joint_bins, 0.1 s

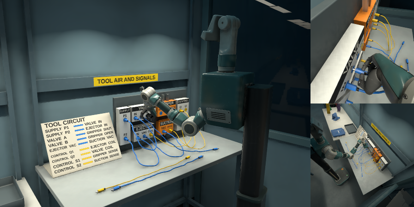R joints 39 0 -9 85 -23 -107 117, 658 -187 218, 55 16 -82, -25 -91 -34, 1, tips 17 35 106, 18 58 109, 7 45 63, -10 43 56, -22 42 51. Torso joints 852. Base. Camera -340 1050 661, 58 -79 -21, -81 -59 1

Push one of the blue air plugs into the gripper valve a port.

130 128 129 125 128 129 128 0 128 128 128 128 128 128 128 128 128 128 128 128 128 128 128 128 128 128 128
